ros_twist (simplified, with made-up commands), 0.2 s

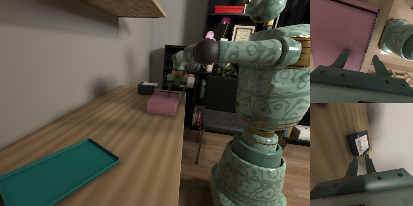R 595 -271 891, 88 1 -48, 48 1 88, 22. L 511 24 843, 0 0 -100, -100 3 0, 70. Base. Camera 484 918 1109, 15 -93 -34, -98 -18 5

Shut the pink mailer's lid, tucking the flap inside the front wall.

right_twist: {linear: {x: 0.026, y: 0.003, z: -0.032}, angular: {x: -0.01, y: -0.25, z: -0.02}}
right_gripper: {position: 0.022}
left_twist: {linear: {x: 0.005, y: 0.001, z: 0.041}, angular: {x: 0.00, y: -0.01, z: 0.09}}
left_gripper: {position: 0.070}
cmd_vel: {linear: {x: 0.000, y: 0.000}, angular: {z: 0.00}}
